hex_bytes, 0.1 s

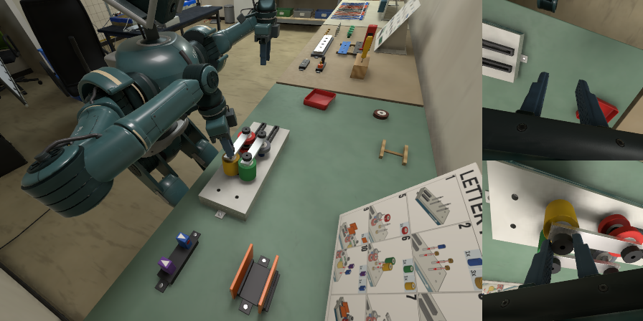R -51 402 461, 21 98 2, -8 -1 100, 27. L 76 299 839, 1 100 0, 36 0 93, 37. Base. Camera 542, -3 70 71, 100 5 0

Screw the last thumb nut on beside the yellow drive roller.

80880281E81A7F97F9FFA800800800800800800A9A800800800
